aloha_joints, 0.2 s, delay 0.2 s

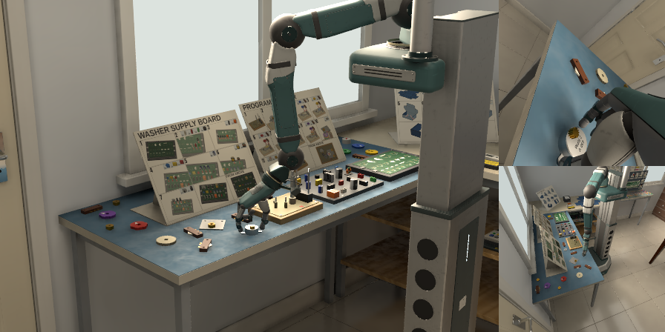R joints -43 94 94 -46 -14, 375 304 801, 12 -8 -99, 59 81 0, 32, tips 15 15 124, 15 79 125, 6 43 74. Torso joints 942. Base. Camera -871 1857 1625, 60 -74 -31, -78 -63 -1
[-0.751, 1.641, 1.643, -0.805, -0.238, 0.33, 0.015, 0.015, 0.124, 0.015, 0.079, 0.125, 0.006, 0.043, 0.074, 0.942, 0.000, 0.000, 0.000]

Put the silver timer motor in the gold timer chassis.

[-0.705, 1.661, 1.647, -0.839, 0.303, 0.33, 0.015, 0.015, 0.124, 0.015, 0.079, 0.125, 0.006, 0.044, 0.073, 0.942, 0.000, 0.000, 0.000]
